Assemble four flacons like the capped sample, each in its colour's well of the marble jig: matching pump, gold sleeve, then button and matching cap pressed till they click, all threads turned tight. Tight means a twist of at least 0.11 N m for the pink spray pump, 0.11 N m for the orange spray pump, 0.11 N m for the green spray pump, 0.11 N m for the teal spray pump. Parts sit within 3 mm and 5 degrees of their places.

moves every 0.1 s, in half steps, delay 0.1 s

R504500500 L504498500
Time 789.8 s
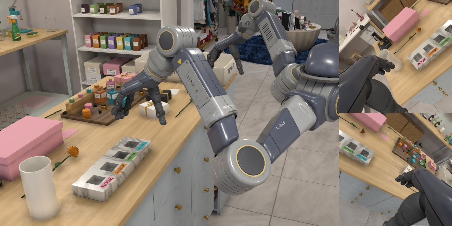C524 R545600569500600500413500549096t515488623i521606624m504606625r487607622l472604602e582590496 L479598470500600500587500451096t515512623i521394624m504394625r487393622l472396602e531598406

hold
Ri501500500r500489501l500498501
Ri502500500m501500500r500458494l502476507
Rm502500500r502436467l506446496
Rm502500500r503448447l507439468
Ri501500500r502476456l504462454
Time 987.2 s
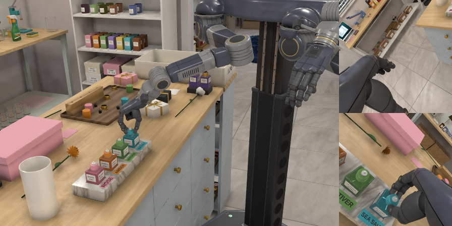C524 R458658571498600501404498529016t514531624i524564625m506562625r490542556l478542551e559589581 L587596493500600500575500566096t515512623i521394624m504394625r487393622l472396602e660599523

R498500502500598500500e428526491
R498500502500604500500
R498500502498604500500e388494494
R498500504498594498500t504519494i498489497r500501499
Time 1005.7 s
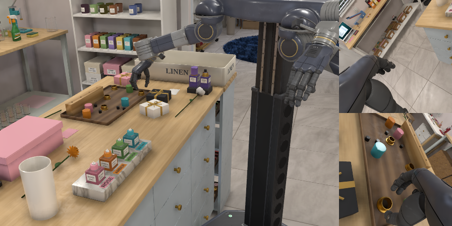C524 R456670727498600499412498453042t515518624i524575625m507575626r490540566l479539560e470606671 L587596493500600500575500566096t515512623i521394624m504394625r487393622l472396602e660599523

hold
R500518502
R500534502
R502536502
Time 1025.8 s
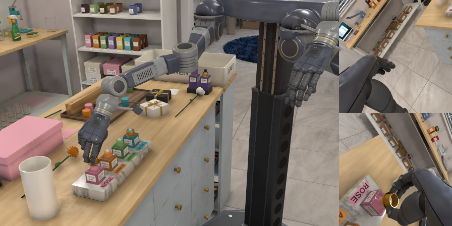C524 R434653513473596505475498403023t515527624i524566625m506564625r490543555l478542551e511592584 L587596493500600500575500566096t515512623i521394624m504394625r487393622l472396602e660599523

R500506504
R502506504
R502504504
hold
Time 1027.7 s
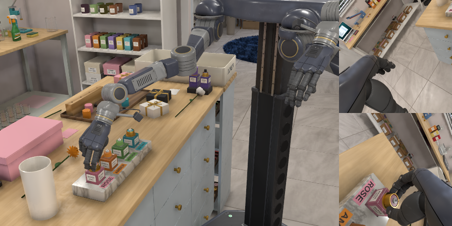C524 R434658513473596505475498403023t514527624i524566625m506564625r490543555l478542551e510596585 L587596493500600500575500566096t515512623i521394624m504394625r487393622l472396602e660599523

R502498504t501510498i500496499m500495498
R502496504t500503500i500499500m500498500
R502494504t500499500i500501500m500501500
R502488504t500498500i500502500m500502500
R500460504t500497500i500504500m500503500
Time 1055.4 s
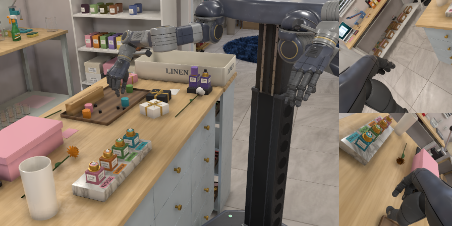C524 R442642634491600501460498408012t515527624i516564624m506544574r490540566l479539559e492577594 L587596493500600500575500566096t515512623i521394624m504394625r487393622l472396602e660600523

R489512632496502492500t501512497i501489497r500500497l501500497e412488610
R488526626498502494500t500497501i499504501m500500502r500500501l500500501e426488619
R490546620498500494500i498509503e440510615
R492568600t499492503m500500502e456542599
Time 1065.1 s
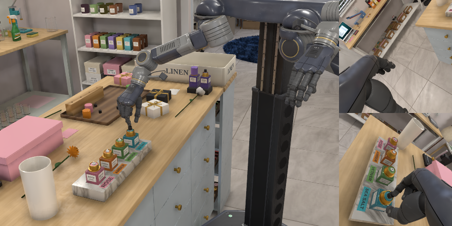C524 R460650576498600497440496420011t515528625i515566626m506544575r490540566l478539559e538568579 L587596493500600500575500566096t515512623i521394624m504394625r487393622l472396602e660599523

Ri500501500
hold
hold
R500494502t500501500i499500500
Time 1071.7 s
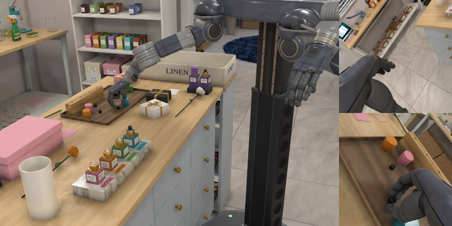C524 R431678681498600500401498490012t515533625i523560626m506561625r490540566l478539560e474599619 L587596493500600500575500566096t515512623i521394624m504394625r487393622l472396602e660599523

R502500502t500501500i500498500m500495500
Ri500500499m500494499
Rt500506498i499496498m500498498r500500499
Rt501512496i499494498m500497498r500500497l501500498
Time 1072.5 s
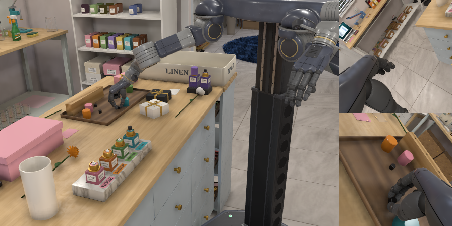C524 R431678681498600500401498490006t515536624i524556626m506558625r490540564l479539557e474599619 L587596493500600500575500566096t515512623i521394624m504394625r487393622l472396602e660599523

R504424490r500500497e502452478
R507402472500496500500e513438458
R509398450500494500500t502512496i498493498m499494497r500501497l500500498e525436448
R511408426500492498500t502514495m499493497l500500498e543442431
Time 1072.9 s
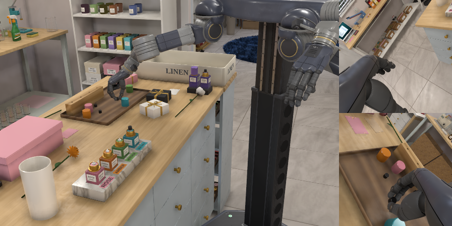C524 R431663678498600500401498489006t515536624i524556626m507558625r490540560l479539555e475589615 L587596493500600500575500566096t515512623i521394624m504394625r487393622l472396602e660599523

R514430404500488498500t502515495i498492497r500501497e562452421
R516454388500484500500l500501498e574458421
R518474382498482500500r500501498
R518488380498480500500
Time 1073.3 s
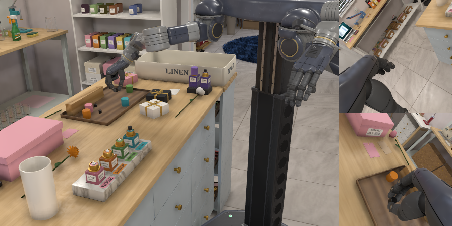C524 R434647657498600500402498480005t515536624i524556626m506558625r490541557l479540552e488577598 L587596493500600500575500566096t515512623i521394624m504394625r487393622l472396602e660599523

R518498380500478500500e591488440
R518500378500478500500r499502499l500501500e589484454
R518500380498478498500e585486462
R516498378498476498500e581490470
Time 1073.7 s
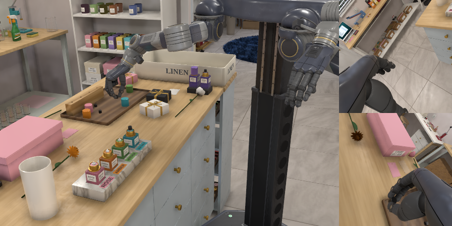C524 R439645630498600500406498465005t515536624i524556626m506558625r490542556l478541551e508574585 L587596493500600500575500566096t515512623i521394624m504394625r487393622l472396602e660599523

R516500380500476500500e576492477
R516500380498476500500e568494483
R518500380498476500500e560494489
R518500378500478500500e556492493
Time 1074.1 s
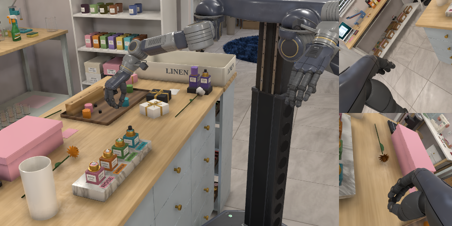C524 R443645602499600499414498448005t515536624i524556626m506558625r489543556l478541551e525572580 L587596493500600500575500566096t515512623i521394624m504394625r487393622l472396602e660599523

R518500378500480500500e550496495
R516498380500482500500e540500497
R516502384500484500500e530502499
R516508390498486500500e522510498
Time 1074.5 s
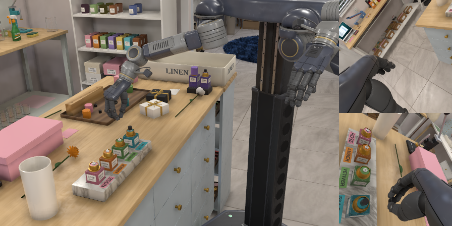C524 R447645574499600499424499435005t515536624i524556626m506558625r489543556l478541551e536571579 L587596493500600500575500566096t515512623i521394624m504394625r487393622l472396602e660599523

R514516410498488502500e510516498
R509524440e502518498
R505522470498498500500e500518498
R502510492
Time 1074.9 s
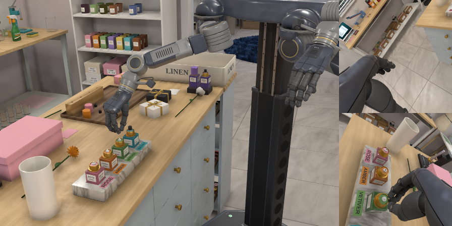C524 R450649554499600499429498429005t515536624i524556626m506558625r489543556l478541551e539574578 L587596492500600500575500566096t515512623i521394624m504394625r487393622l472396602e660599523

hold
hold
hold
hold
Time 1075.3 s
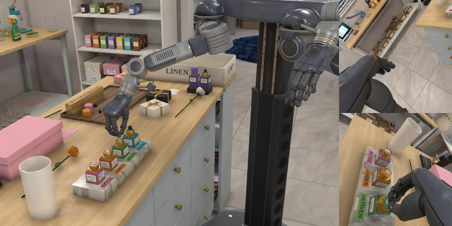C524 R450650552499600499430498429005t515536624i524556626m506558625r489543556l478541551e539575578 L587596493500600500575500566096t515512623i521394624m504394625r487393622l472396602e660599523

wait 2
R498498506
Ri498491497l500501500
R500500504
hold
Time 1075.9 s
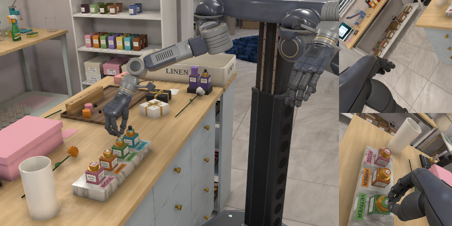C524 R450650553499600499430498429005t515536624i524556626m506558625r489543556l478542551e539575578 L587596493500600500575500566096t515512623i521394624m504394625r487393622l472396602e660599523

hold
R502504502498500498500
R502510502496500498500
R502510502
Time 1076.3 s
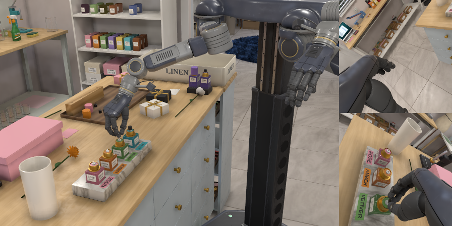C524 R450651552499600498430498429005t515536624i524556626m506558625r489543556l478542551e539575578 L587596493500600500575500566096t515512623i521394624m504394625r487393622l472396602e660599523

R500506502
R500504502
R500504504
hold
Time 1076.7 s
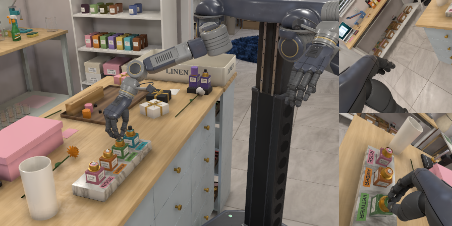C524 R450653552500600497430498429005t515536624i524556626m506558625r489543556l478542551e538576578 L587596493500600500575500566096t515512623i521394624m504394625r487393622l472396602e660599523

hold
hold
R502500502t501507498i499495498m500497499
Rt500499500i500499500m500499500
R500498504t500499500i500502500m500502500
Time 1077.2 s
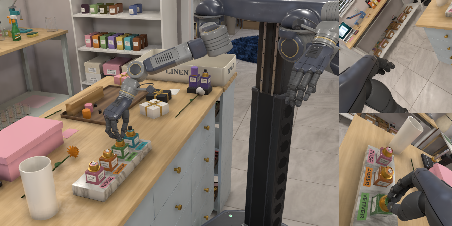C524 R450653552500600497430498429007t515535624i524556626m506558626r489543556l478542551e538577578 L587596493500600500575500566096t515512623i521394624m504394625r487393622l472396602e660599523

R500492504t500498500i500503500m500503500
R502484506t500497500i500504500m500504500
R502480508t500494500i500509500m500507500r500499502l500499501
R506484522502500502500i500507500m500505500r501497504l501498504
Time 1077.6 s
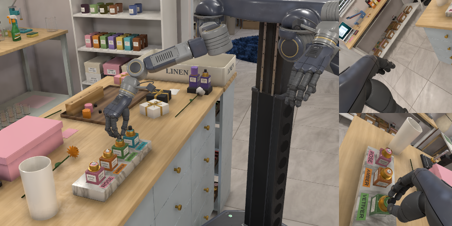C524 R450651553500600497430498429015t515532625i524561626m506563626r489543556l478542551e539575578 L587596493500600500575500566096t515512623i521394624m504394625r487393622l472396602e660599523

R507492532504500502500m500502500r500499505l501499503
R506500524r500499503l501498505
R502506510r500501504l500500503e498500500
R500514504i500499500l500500503e492502500
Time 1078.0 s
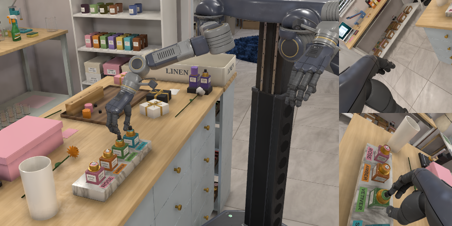C524 R451650557499600499430498429022t515528624i524566626m506565626r490541561l478540556e541575578 L587596493500600500575500566096t515512623i521394624m504394625r487393622l472396602e660599523

R500520506r500500503l500500502
R502526510i500501500
R502532512
R502536512r500499501l501500501
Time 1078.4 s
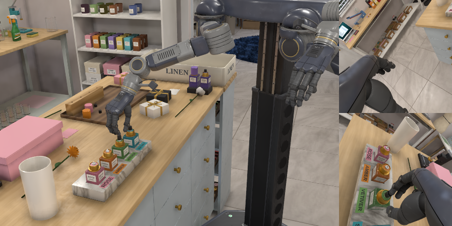C524 R451651557498600496429496429021t515528624i524564625m506565626r490541564l478540558e540575578 L588596493500600500575500566096t515512623i521394624m504394625r487393622l472396602e660599523

R502536512
R502536512r500499501
Ri500502502r500500501l500499501
R502524510
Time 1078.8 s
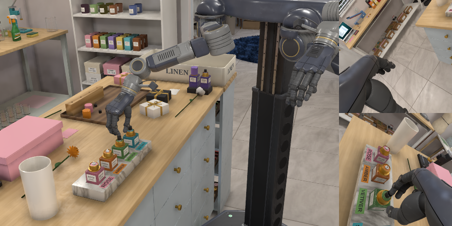C524 R451651557497600495429494429021t515528624i524564624m506565626r490540565l479540559e540576578 L588596493500600500575500566096t515512623i521394624m504394625r487393622l472396602e660599523

R504512508i499503503
R502500506
R500490504e500484502
R500490502e498486502
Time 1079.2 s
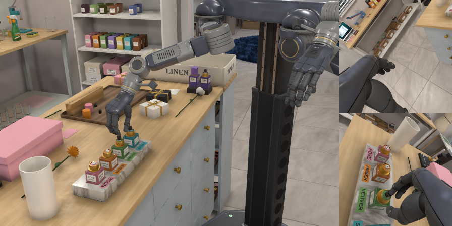C524 R451650557499600498430498429022t515528624i523566627m506565626r490540566l478539560e540574578 L587596492500600500576500566096t515512623i521394624m504394625r487393622l472396602e660599523

Ri501500499e502496500
Ri501499499
hold
hold
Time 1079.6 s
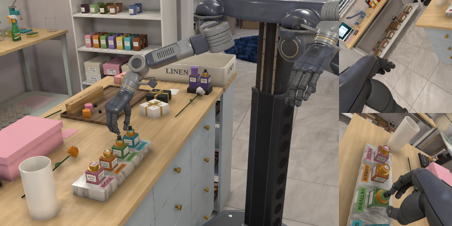C524 R451649557499600499430498429022t515528624i524566626m506565626r490540566l478539560e540574578 L587596493500600500575500566096t515512623i521394624m504394625r487393622l472396602e660599523

hold
hold
R500500502
hold
hold
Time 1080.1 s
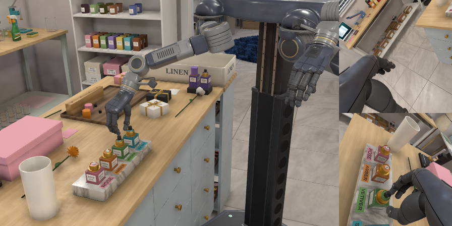C524 R451649557499600499430498429022t515528624i524566626m506565626r490540566l478539560e540574578 L587596493500600500575500566096t515512623i521394624m504394625r487393622l472396602e660599523

R500496504t500501500i500498500
R500486504
R498462510500498500500
R494444524
R479452566500494500500e470466505
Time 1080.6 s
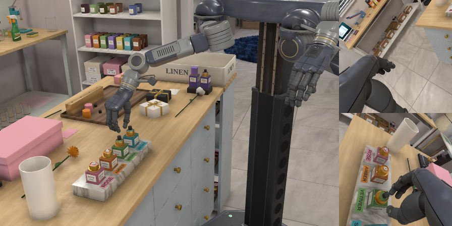C524 R451646557499600499430498429020t515529624i524564626m506565626r490540566l478539560e541572578 L587596492500600500575500566096t515512623i521394624m504394625r487393622l472396602e660599523

R464472605500488500500e438474507
R456488625500484500500e414488510
R453496629500482500500e402496516
R456500627500480500500e391502526
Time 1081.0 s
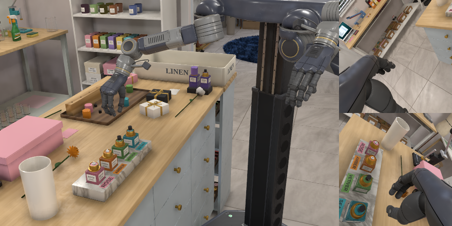C524 R444638577499600499436498423020t515529624i524564626m506565626r490540566l478539560e529567580 L587596493500600500575500566096t515512623i521394624m504394625r487393622l472396602e660599523

R458500627500478500500e387506536
R458498627500478500500e383508550
R456500627500478500500e383512564
R455500629500476500500e386518576
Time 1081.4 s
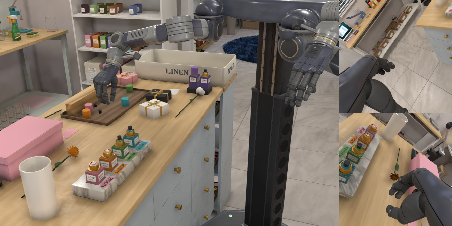C524 R434638604499600499449498414020t515529624i524564626m506565626r490540566l478539560e504567588 L587596492500600500575500566096t515512623i521394624m504394625r487393622l472396602e660599523

R455500629500476500500e394518588
R455502629500478498500e404520598
R458502627500478498500e414524608
R458510627500480500500e426528617
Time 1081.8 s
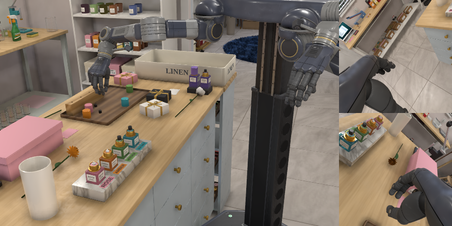C524 R424638632499600498466498406020t515529624i524564626m506565626r490540566l478539560e480571607 L587596493500600500575500566096t515512623i521394624m504394625r487393622l472396602e660600523

R460526623500482502500e440536619
R462550613500486502500e454546619
R466572599500488500500e470554619
R475592576500492500500e486562598
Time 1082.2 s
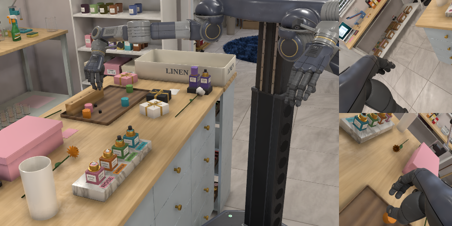C524 R414645659500600498479498402020t515529624i524564626m506565626r490540566l478539560e466579633 L587596493500600500575500566096t515512623i521394624m504394625r487393622l472396602e660599523

R485602550500496502500e497564576
R494592524e501554552
R498568508
R500536502
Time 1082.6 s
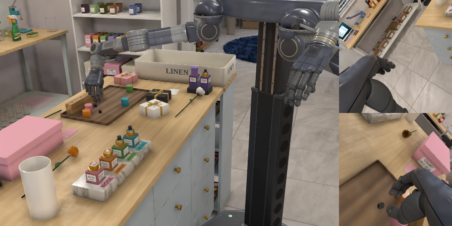C524 R410666671500600498484498401020t515529624i524564626m506565626r490540566l478539560e464592652 L587596493500600500575500566096t515512623i521394624m504394625r487393622l472396602e660599523

hold
hold
hold
hold
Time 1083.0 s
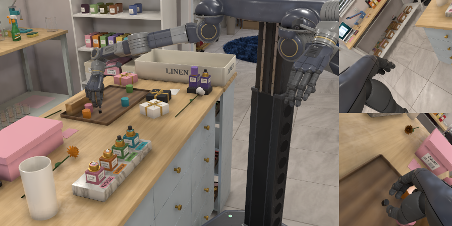C524 R410670671500600498483498401020t515529624i524564626m506565626r490540566l478539560e465595654 L587596493500600500575500566096t515512623i521394624m504394625r487393622l472396602e660599523

hold
R502498500
hold
R504498500
hold
R502498500
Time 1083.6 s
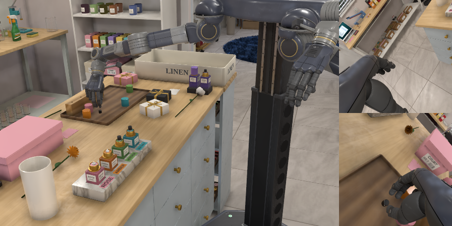C524 R410670671500600498483498401020t515529624i524564626m506565626r490540566l478539560e465595653 L587596493500600500575500566096t515512623i521394624m504394625r487393622l472396602e660599523

R502502500
R502516500
R502532500
R500534502
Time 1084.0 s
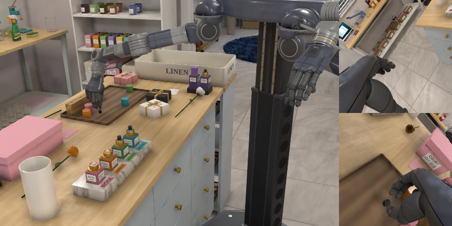C524 R410673671500600498484498401020t515529624i524564626m506565626r490540566l478539560e465596653 L587596493500600500575500566096t515512623i521394624m504394625r487393622l472396602e660599523

R500530502
R502516500
hold
R502498500
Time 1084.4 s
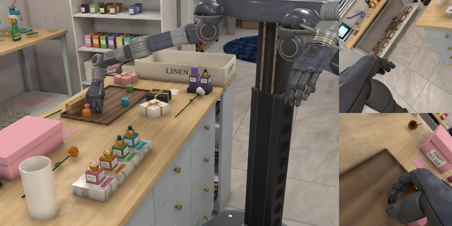C524 R410678671500600498483498401020t515529624i524564626m506565626r490540566l478539560e466600656 L587596493500600500575500566096t515512623i521394624m504394625r487393622l472396602e660599523

hold
Rt500504500i500494500m501495500
Rt500505500i500493500
Rt500505500i500493500m500494500
Rt500505500i500493500m500494500
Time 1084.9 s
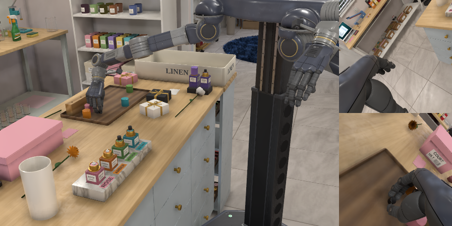C524 R410678671500600498483498401012t515533625i524558626m507561626r490540566l478539560e466600656 L587596493500600500575500566096t515512623i521394624m504394625r487393622l472396602e660599523

Rt500501500i500496500m500494500
Ri499498499m500494500
Rt501507498i499495498m500498498l501500499
Rt502514495i498493497m499497497r500500497l501500497
